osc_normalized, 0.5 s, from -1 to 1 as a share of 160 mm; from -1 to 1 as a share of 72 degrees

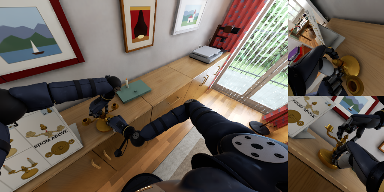R 486 61 40, 56 33 -76, 65 38 66, 2, tips 15 39 124, 23 56 125, 7 56 125, -10 40 66, -21 39 60. L 531 87 121, 1 0 -100, -1 -100 0, 31, tips 15 -24 124, 24 -70 125, 6 -70 125, -10 -40 66, -22 -39 59. Base. Camera 141 -4 592, 64 -29 -71, -39 -92 2

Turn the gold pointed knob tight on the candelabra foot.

[0.000, 0.000, 0.000, 0.000, 0.000, 0.000, 0.51, 0.000, 0.000, 0.000, 0.000, 0.000, 0.000, 0.000, 0.000, 0.000, 0.000, 0.000, 0.000, 0.000, 0.000, 0.000, 0.007, 0.009, -0.004, 0.000, -0.001, -0.014, 0.56, 0.001, -0.030, 0.000, 0.000, 0.029, 0.000, 0.000, 0.032, 0.000, 0.000, 0.000, 0.000, 0.000, 0.000, 0.000, 0.000, 0.000, 0.000]
